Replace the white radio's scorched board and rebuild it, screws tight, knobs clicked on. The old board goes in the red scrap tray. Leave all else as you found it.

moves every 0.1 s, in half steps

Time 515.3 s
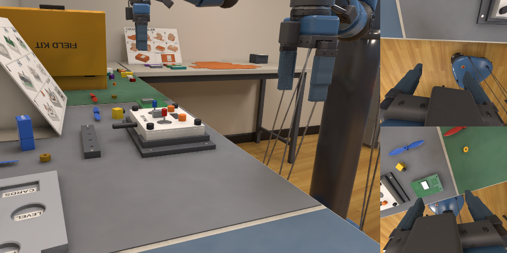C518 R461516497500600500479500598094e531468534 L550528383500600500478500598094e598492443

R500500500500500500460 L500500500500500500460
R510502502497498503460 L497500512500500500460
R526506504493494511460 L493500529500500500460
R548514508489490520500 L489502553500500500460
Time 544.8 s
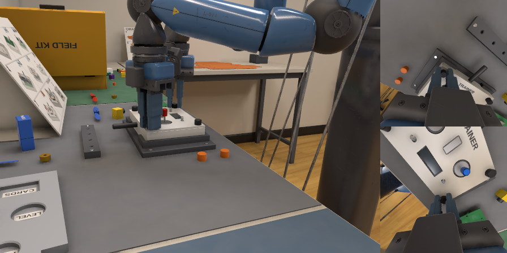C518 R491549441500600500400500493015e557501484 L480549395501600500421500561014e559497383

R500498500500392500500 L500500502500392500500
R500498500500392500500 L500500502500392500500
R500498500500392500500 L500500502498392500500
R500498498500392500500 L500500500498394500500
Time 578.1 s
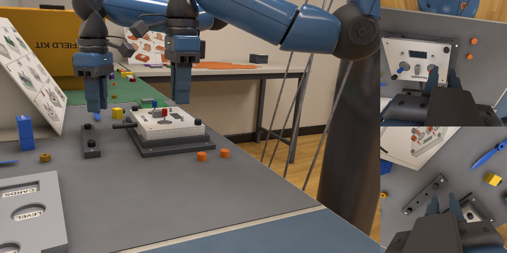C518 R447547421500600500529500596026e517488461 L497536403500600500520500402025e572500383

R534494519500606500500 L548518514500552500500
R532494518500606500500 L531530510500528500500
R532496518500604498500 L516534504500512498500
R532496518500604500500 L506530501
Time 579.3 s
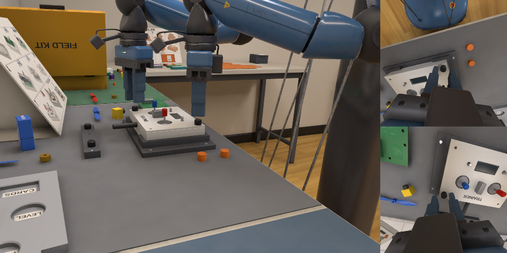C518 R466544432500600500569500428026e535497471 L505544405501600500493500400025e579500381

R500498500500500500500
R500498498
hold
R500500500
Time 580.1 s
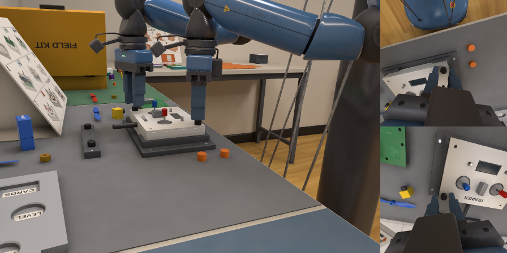C518 R466546432500600500569500428026e535497471 L505546405500600500493500400025e580500381

R500522498 L502522500
R500516498 L502516499500500500500
R500506500 L500506500
hold
R500498500500500500475 L500498500500500500475
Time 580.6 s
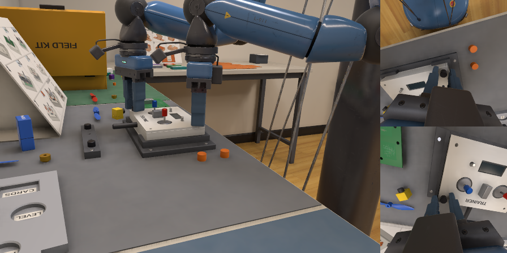C518 R466549431500600500569500428026e535497471 L505549405500600500493500400025e581500380

hold
hold
hold
hold
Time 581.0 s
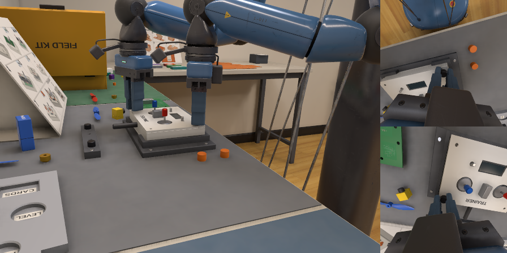C518 R466549431500600500569500428015e535497471 L505549405500600500493500400014e581500380

hold
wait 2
R500500500500454500500 L500500500500454500500
R500500500500406500500 L500500500500408500500
R500500500500392500500 L500500500500394500500
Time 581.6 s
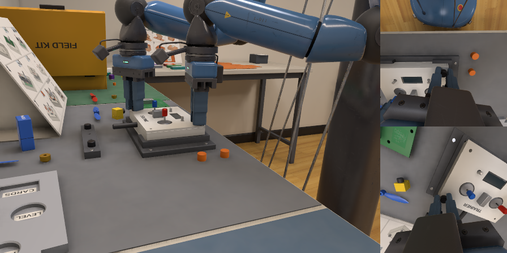C518 R466549431500600500590500456015e535497471 L505549405500600500527500404014e580500380

R500500500500392500500 L500500500500392500500
R500500500500392500500 L500500500500392500500
R500500500500392500500 L500500500500392500500
R500500500500394500500 L500500500500392500500
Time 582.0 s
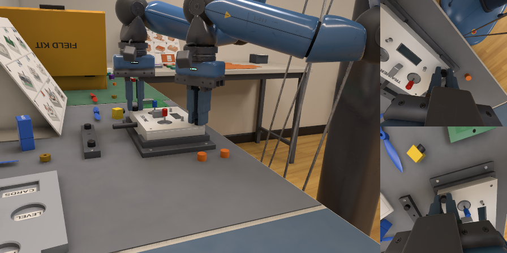C518 R466549431500600500593500536015e535497471 L505549405500600500589500455014e580500380

R498500500500394500500 L500500500500392500500
R498500500500392500500 L500500500500392500500
R498500500500392500500 L500500498500394500500
R498500500500392500500 L500500498500394500500
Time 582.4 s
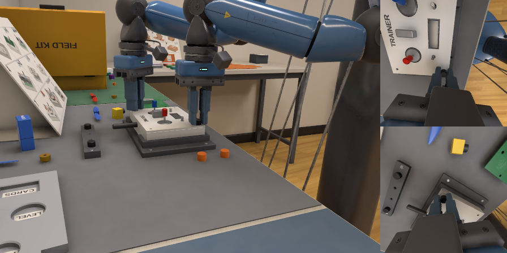C518 R466549432500600500537500593015e535497471 L505549405500600500594500535014e580500380

R498500500500392500500 L500500500500392500500
R498500500500392500500 L500500500500392500500
R498500500500394500500 L500500500500392500500
R499500498500392500500 L500500500500392500500
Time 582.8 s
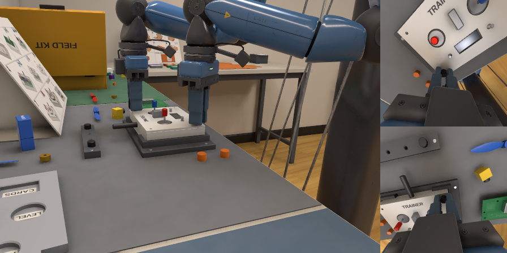C518 R466549432500600500456500590015e535497471 L505549405500600500537500593014e580500380

R499500498500392500500 L500500500500392500500
R499500498500392500500 L500500500500392500500
R499500498500392500500 L500500500500392500500
R499500498500392500500 L500500500500392500500
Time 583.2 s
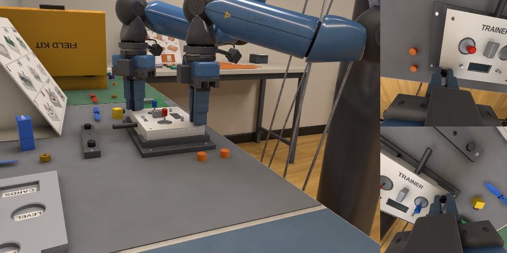C518 R466549432500600500408500538015e535497471 L505549405500600500466500594014e580500380

R499500496500392500500 L500500500500392500500
R499500496500392500500 L500500500500394500500
R501500496498392500500 L500500500500394500500
R501500496498392500500 L500500500500392500500
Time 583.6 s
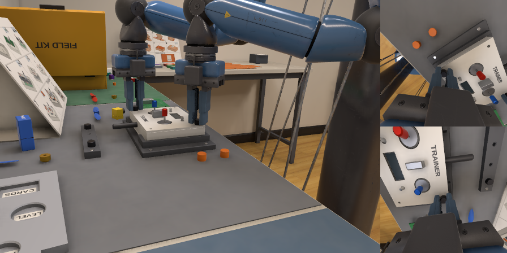C518 R466549432500600500414500448015e535497471 L505549405500600500404500529014e580500380

R501500496500392500500 L500500500500392500500
R501500496500392500500 L500500500500392500500
R501500496499392498510 L500500500500392500510
R502500499499392498508 L500500500500392500508
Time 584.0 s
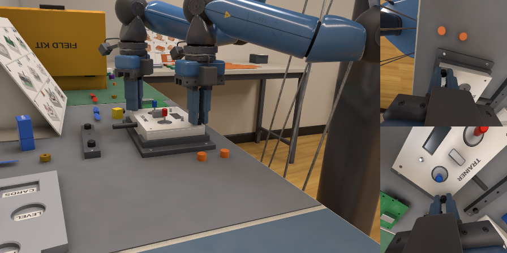C518 R466549432500600500480500402015e535497471 L505549405500600500414500449014e580500380

R502500499500408500500 L500500500500408500500
R502500499500486500500 L500500500500484500500
R502500499500566500500 L500500500500566500500
R500500500500600500500 L500500500500602500500
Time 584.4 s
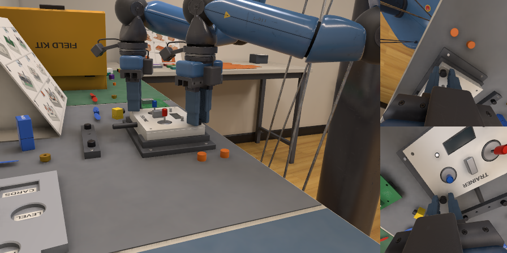C518 R466549431500600500494500400023e535497471 L505549405500600500422500438022e580500380

R500500500500608500500 L500500500500608500500
R500500500500608500500 L500500500500608500500
R500500500500608500500 L502500500500608500500
R500500500500608500500 L502500500500606500500
